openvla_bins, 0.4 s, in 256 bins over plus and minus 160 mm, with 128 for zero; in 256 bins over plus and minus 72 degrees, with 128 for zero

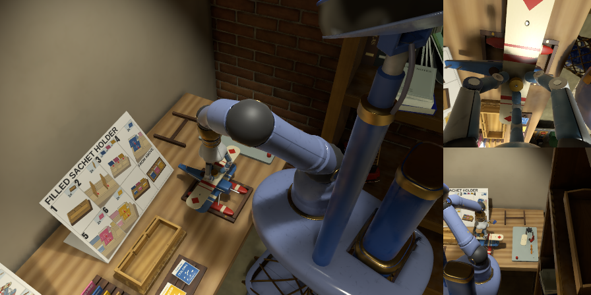R -22 81 1201, 6 67 74, 62 55 -56, 34, tips 0 -25 146, 20 12 146, -24 13 146. Base. Camera 1075, -5 -67 -74

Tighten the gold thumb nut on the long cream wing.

125 130 124 126 96 93 63 128 125 130 132 130 130 126 129 130 128 128 128
